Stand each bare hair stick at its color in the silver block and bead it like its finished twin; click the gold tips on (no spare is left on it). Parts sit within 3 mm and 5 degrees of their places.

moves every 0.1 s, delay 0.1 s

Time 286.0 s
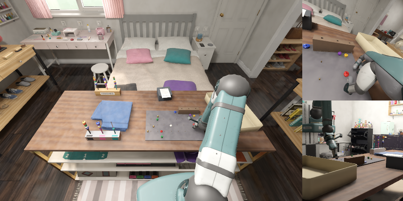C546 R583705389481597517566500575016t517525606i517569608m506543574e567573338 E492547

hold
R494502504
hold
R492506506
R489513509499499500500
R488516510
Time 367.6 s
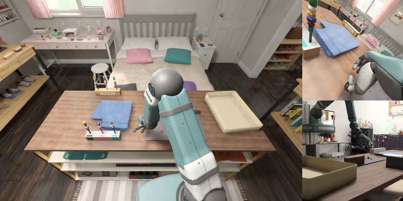C546 R484697375490599497472500596013t517527606i518567608m506544574e511563331 E492547

R524518507501497495500
R516512505501498497500
R510507504501499498500
R506504503
hold
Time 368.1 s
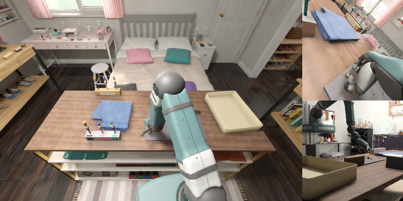C546 R495705377499600500467500594013t517527606i518567608m506544574e514569337 E492547

R503502503
hold
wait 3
R504502503
hold
hold
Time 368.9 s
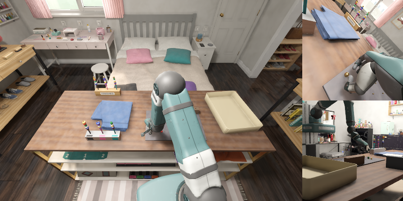C546 R496705378500600500467500595013t517527606i518567608m506544574e514569338 E492547

hold
R501509502500499500500
R499516501
R499517502
R501514502
R502510502
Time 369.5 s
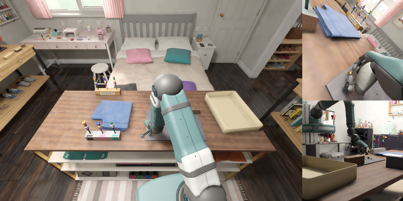C546 R495710377500600500467500594013t517527606i518567608m506544574e513574340 E492547

R503506502
R502504502
hold
hold
hold
Rt500505500i500495500
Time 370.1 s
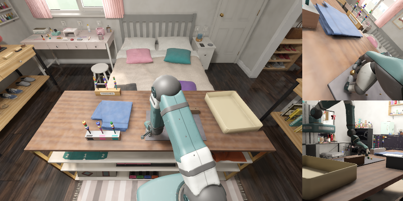C546 R495712377500600500467500594013t517527606i518567608m506544574e513575341 E492547

hold
Ri500495500
Ri501495500
Ri501495500
Rt500498500i500495500
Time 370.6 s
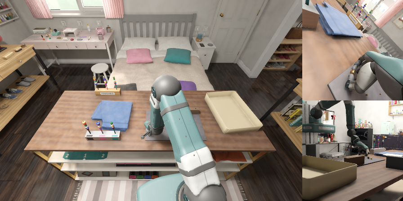C546 R495712377500600500467500594004t517532606i518560608m506544574e513575341 E492547

Rt500496500i500495500
Rt501500499i500499499
Rt501505498i501497498m500500498
Rt501509497i501495497m500500497
Ri501494497m500500497
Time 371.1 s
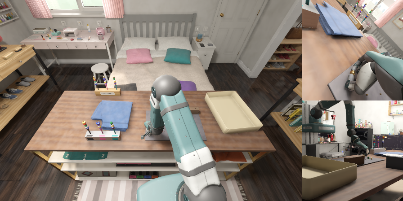C546 R495712377500600500467500594002t518533606i519557607m506544572e513575341 E492547

Rt501506498i501494497m500500497
Rt500506498i501493497m500500497
Rm500500497
Rm500500497
R503495503t501506497m500500497
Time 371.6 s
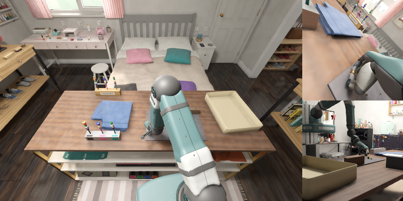C546 R495712377500600500467500594001t517534606i519557607m506544568e513575341 E492547

R503482503
R497470502500498500500m500500497
R488462500500496500500
R478461498500494500500
R470464497499492500500m500501498
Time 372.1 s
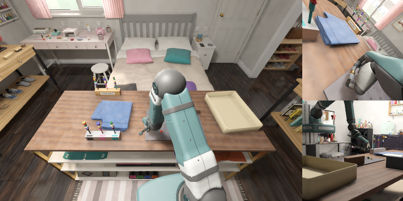C546 R491698377500600501463499593001t518534606i519557608m506544564e513565334 E492547

R465467497499491500500
R463467497499491500500
R464467497499491501500
R464467497500492501500
R464468498500492501500
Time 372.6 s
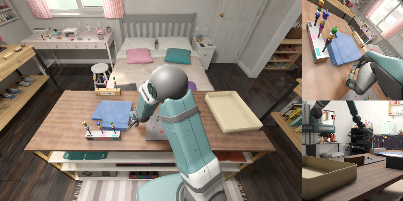C546 R471678373500600500449500586002t518534606i519557608m506545563e510552319 E492547

R464469498499491500500
R463473498499491500500
R462479498499492501500
R467487499499493501500
R476494501500495501500
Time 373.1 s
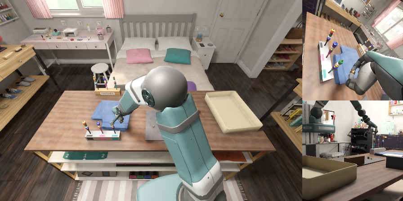C546 R447663370501600500436500577002t518534606i518557608m506545563e506547309 E492547

R485499502500496501500
R493501503
R499501505
R502501506499499501500
hold
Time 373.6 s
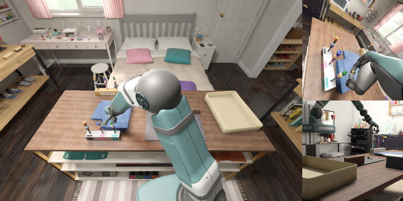C546 R441662368500600500433500575002t518534606i519557608m506545563e503548309 E492547

hold
hold
R502505506
R499508506
R499508507
R502506507500499501500
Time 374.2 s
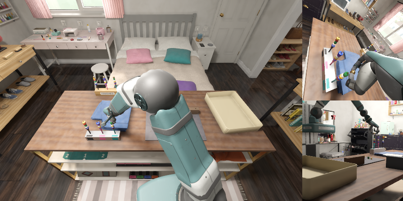C546 R440664368500600500433500574002t518534606i518557608m506545563e502550310 E492547

R505504507
hold
R505502507499499500500
hold
hold
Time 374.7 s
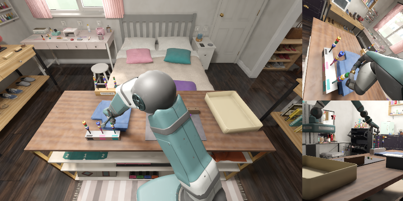C546 R439665368500600500433500574002t518534606i519557608m506545563e501550310 E492547

R505502507
R505504507
R505505507
R505505507
hold
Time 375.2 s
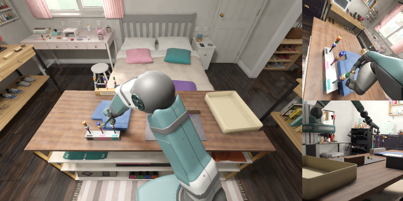C546 R439667368500600500432500574002t518534606i518557608m506545563e501551311 E492547

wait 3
R506502507
R506503507
R505504507
hold
hold
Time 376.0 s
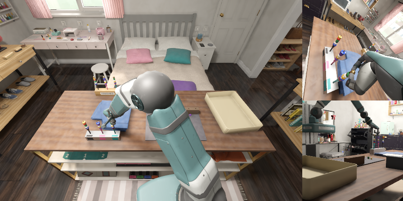C546 R439667368500600500433500574002t518534606i519557608m506545563e500551311 E492547

hold
Rt500504498i501495497
Rt500501499i500498499
Rt500499500i500501500
Rt500496501i500503500
Rt500494501i500504500
Rt499493500i499507500m500499505
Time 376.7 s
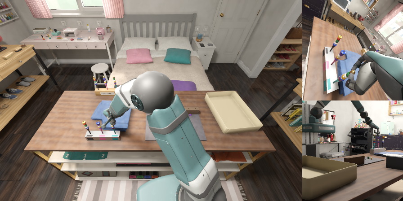C546 R439668368500600500433500574005t518532607i518559608m506545563e500551311 E492547

Rt500497500i499506500m500499506
Rt500500499i499503500m500500506
Rt500502500m500500506
Rm500500506
hold
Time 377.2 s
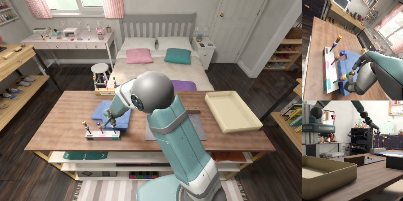C546 R439668368500600500432500574012t518528606i517565608m506544569e500551311 E492547

hold
hold
R506487507t500498500i500502500
R508476508499500501500
R522484511499503501500t500499500i500501500
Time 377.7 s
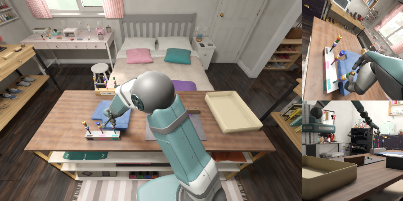C546 R439664368500600500433500574012t517528606i517566608m506544574e503549309 E492547

R537500516499506500500
R544516519499507500500
R546527519500508500500
R548533518500508500500
R548533518500508500500
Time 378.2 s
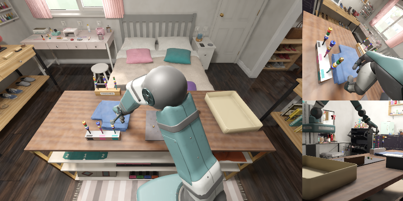C546 R457668373500600500442500582013t517528606i517567608m506544574e508549314 E492547

R548533518500509500500
R548533518500509500500
R548533517500509500500
R548532516500510500500
R547532516500510500500
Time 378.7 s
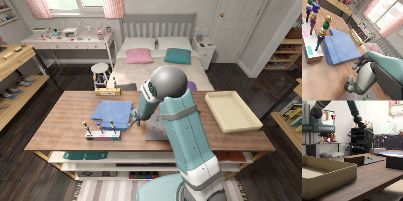C546 R479686380500600500457500590013t517528606i517567608m506544574e512557326 E492547

R546532516500510500500
R545532516500509500500
R542530514500508500500
R533523511500507500500
R524516508500505500500
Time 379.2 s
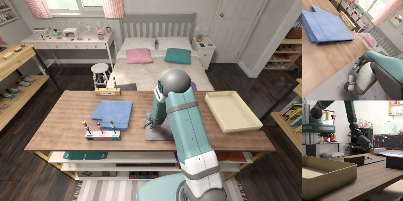C546 R501701386500600500474500596013t517528606i517567608m506544574e519568338 E492547

R516511506
R510507504500501500500
R506504503500501500500
hold
hold
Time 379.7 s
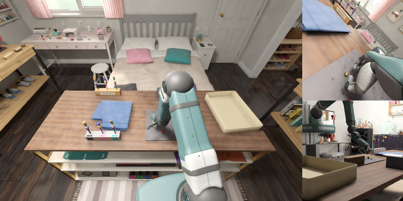C546 R506705388500600500478500598013t517528606i517567608m506544574e522570341 E492547

hold
hold
hold
R500502502
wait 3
R499509501500499500500
R497517500
R498518501500499500500
R500514502
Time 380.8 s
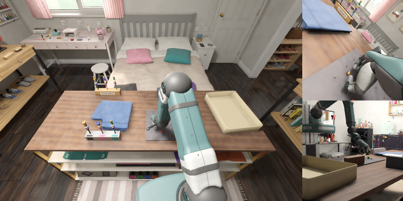C546 R505709387500600500477500597013t517528606i517567608m506544574e520574343 E492547

R501509502
R501507501
hold
hold
R501502502
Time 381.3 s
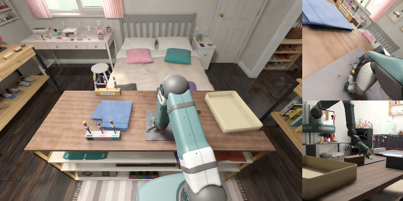C546 R505712387500600500477500597012t517528606i517566608m506544574e520576344 E492547

hold
Rt500505500i500495500
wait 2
Ri500495500
Rt500501500i501495500
Rt500501500i501495500
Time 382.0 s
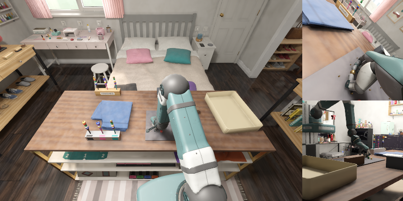C546 R505712387500600500477500597005t517533607i518561608m506544574e520576344 E492547

Rt500502500i501495500
Rt500500499i500499499
Rt501503498i501497498m500500498
Rt501506496i501495496m500500497
Ri501494497
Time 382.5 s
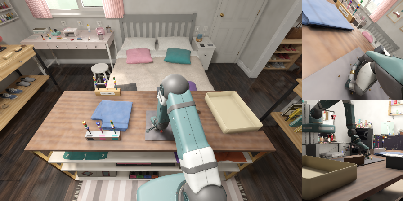C546 R505712387500600500477500597003t518533606i519558608m506544573e520576344 E492547

Rt501506497i501493497m500500497
Rm500500497
Rm500500497
Rm500500497
R501500502m500500497
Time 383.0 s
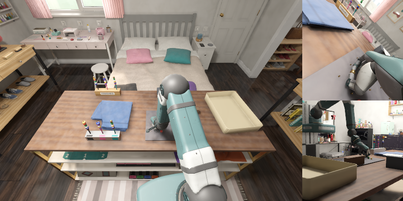C546 R505712387500600500477500597001t518535605i519557608m506544568e520576344 E492547

R501488502
R499474501500499500500t500505498m500500497
R489464499500497500500
R477460498499494500500
R467462496499492500500m500501498
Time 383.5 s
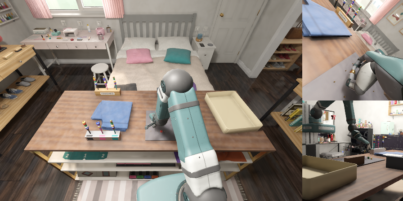C546 R500697386500600500472500596001t518535605i519557608m506544564e519564335 E492547

R461465495499491500500
R459467495499490500500
R458468495500490501500
R458468495500491501500
R459468496499491501500
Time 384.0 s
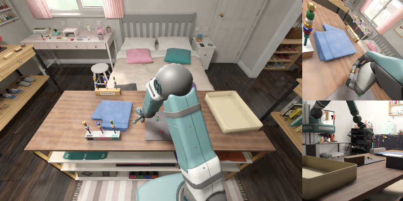C546 R480680383500600500458500591002t518535605i519557608m506545563e514554324 E492547

R459469496499491501500
R458470496500491501500
R455474496500490501500
R453479495499490500500
R452485495499490501500
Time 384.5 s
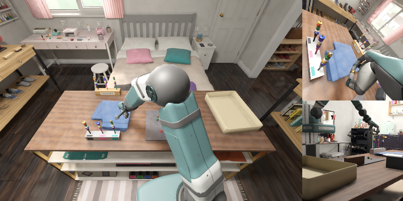C546 R455663379500600500443500582002t518535605i519557608m506545563e509548314 E492547

R451490496499491501500
R450497496499491501500
R449501496500491501500
R449505496500491501500
R450506496500491501500
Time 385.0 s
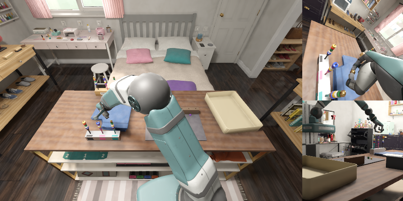C546 R427660373500600500430500571002t518535605i519557608m506545563e498553312 E492547

R452506497499492501500
R456506498499493501500
R466505500499495501500
R476504503500496502500
R487502505500497502500
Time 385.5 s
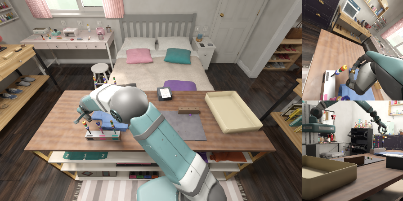C546 R402662369501600500422501563002t518535605i519557608m506545563e486564313 E492547

R495502506
hold
R503501508
hold
hold
R501505509
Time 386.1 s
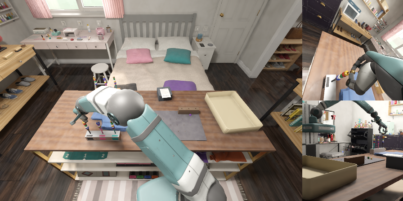C546 R398662368500600500421500562002t518535605i519557608m506545563e483566312 E492547

R498509510499499500500
R499509510
R502506510
R504504509
hold
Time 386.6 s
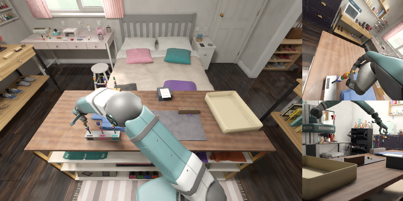C546 R397665368500600500421500561002t518535605i519557608m506545563e481569313 E492547

hold
Rt501505499i501492496
hold
R504502509
R504504509
